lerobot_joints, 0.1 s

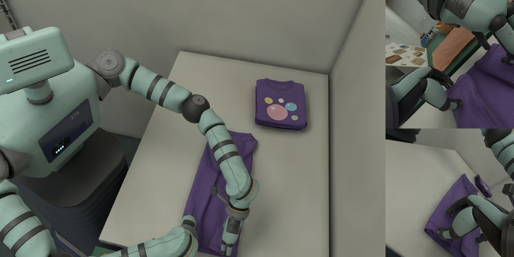R joints 76 30 -59 70 126 -84 -36, 524 1 34, 0 0 -100, -28 96 0, 36, tips 13 15 104, 17 64 105, 4 64 106. L joints 82 30 -67 51 121 -63 -25, 640 42 34, 0 -1 -100, -35 94 -1, 36, tips 13 -15 105, 17 -64 105, 4 -63 105. Torso joints 222. Base. Camera 736 -298 1018, -33 52 -79, 84 54 0
{"right_j1.pos": 75.6, "right_j2.pos": 29.9, "right_j3.pos": -59.5, "right_j4.pos": 69.8, "right_j5.pos": 126.2, "right_j6.pos": -83.6, "right_j7.pos": -36.5, "right_grip.pos": 45, "right_thumb_x.pos": 12.7, "right_thumb_y.pos": 14.9, "right_thumb_z.pos": 104.5, "right_index_x.pos": 17.5, "right_index_y.pos": 63.7, "right_index_z.pos": 105.4, "right_middle_x.pos": 3.5, "right_middle_y.pos": 63.6, "right_middle_z.pos": 105.5, "left_j1.pos": 81.9, "left_j2.pos": 30.1, "left_j3.pos": -67.1, "left_j4.pos": 51.1, "left_j5.pos": 120.9, "left_j6.pos": -63.2, "left_j7.pos": -25.3, "left_grip.pos": 45, "left_thumb_x.pos": 13.0, "left_thumb_y.pos": -15.0, "left_thumb_z.pos": 104.6, "left_index_x.pos": 17.4, "left_index_y.pos": -63.7, "left_index_z.pos": 105.2, "left_middle_x.pos": 3.9, "left_middle_y.pos": -63.5, "left_middle_z.pos": 105.1, "t1.pos": 222.5, "forward.pos": 0.0, "left.pos": 0.0, "turn_left.pos": 0.0}

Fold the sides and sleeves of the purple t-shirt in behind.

{"right_j1.pos": 74.7, "right_j2.pos": 29.3, "right_j3.pos": -59.5, "right_j4.pos": 68.8, "right_j5.pos": 125.6, "right_j6.pos": -83.1, "right_j7.pos": -37.6, "right_grip.pos": 45, "right_thumb_x.pos": 12.6, "right_thumb_y.pos": 15.2, "right_thumb_z.pos": 104.5, "right_index_x.pos": 17.5, "right_index_y.pos": 63.8, "right_index_z.pos": 105.4, "right_middle_x.pos": 3.5, "right_middle_y.pos": 64.3, "right_middle_z.pos": 105.6, "left_j1.pos": 81.0, "left_j2.pos": 29.1, "left_j3.pos": -66.8, "left_j4.pos": 49.5, "left_j5.pos": 120.5, "left_j6.pos": -62.7, "left_j7.pos": -26.8, "left_grip.pos": 45, "left_thumb_x.pos": 13.1, "left_thumb_y.pos": -14.6, "left_thumb_z.pos": 104.6, "left_index_x.pos": 17.4, "left_index_y.pos": -64.0, "left_index_z.pos": 105.8, "left_middle_x.pos": 3.9, "left_middle_y.pos": -63.4, "left_middle_z.pos": 105.1, "t1.pos": 222.4, "forward.pos": 0.0, "left.pos": 0.0, "turn_left.pos": 0.0}
